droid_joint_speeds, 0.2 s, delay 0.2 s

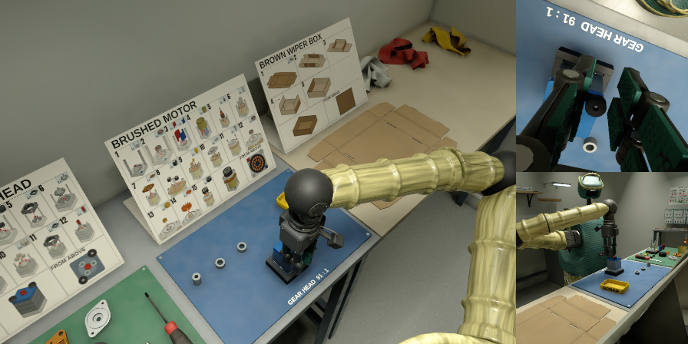R joints 107 48 101 132 -66 -100 -116, 488 -120 111, 1 0 -100, -38 93 0, 24. Torso joints 448. Camera 113 147 890, 61 -28 -74, -40 -92 1

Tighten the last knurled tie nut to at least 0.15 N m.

[0.00, 0.00, 0.00, 0.00, 0.00, 0.00, -0.01, 0.89, 0.000]
